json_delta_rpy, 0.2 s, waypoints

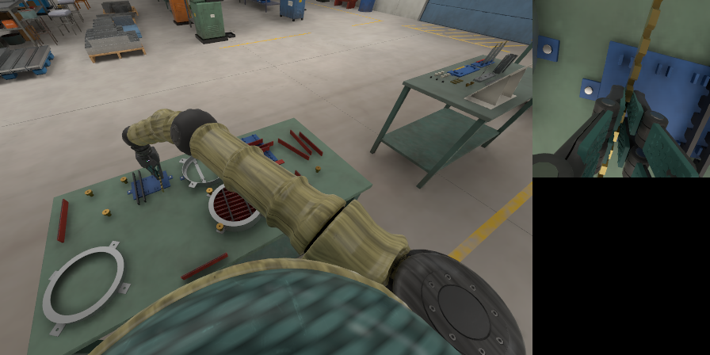R 935 187 48, 0 0 -100, -4 100 -1, 6. Base. Camera 122 -31 775, 60 -27 -76, -41 -91 0

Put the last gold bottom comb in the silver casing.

{"arm": {"position": {"x": -13.1, "y": -79.9, "z": 40.0}, "rotation": {"roll": 0.2, "pitch": 0.2, "yaw": -0.1}, "grip": 0.00}, "base": {"forward": 0.4, "left": 0.0, "turn_left": 0.0}}
